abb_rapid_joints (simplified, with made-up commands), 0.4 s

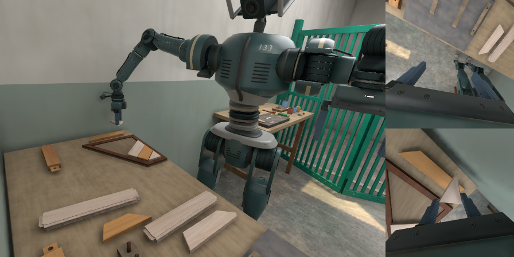R joints 21 105 -86 81 130 -35 5, 141 -677 93, -1 -1 -100, -76 -65 2, 54. L joints 91 85 -78 133 -80 100 -131, 304 328 335, 0 0 -100, 0 -100 0, 110. Torso joints 508. Base. Camera 840 240 487, -81 -48 -35, -54 84 9
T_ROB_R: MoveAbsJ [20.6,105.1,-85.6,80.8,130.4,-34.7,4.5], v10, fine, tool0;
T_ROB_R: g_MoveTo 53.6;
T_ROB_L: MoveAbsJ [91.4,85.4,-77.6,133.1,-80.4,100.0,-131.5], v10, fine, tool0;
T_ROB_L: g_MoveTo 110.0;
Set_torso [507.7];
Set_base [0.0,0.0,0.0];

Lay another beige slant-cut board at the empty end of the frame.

T_ROB_R: MoveAbsJ [14.5,102.9,-74.1,81.3,123.0,-37.4,39.0], v150, fine, tool0;
T_ROB_R: g_MoveTo 46.7;
Set_base [0.0,-0.1,0.0];
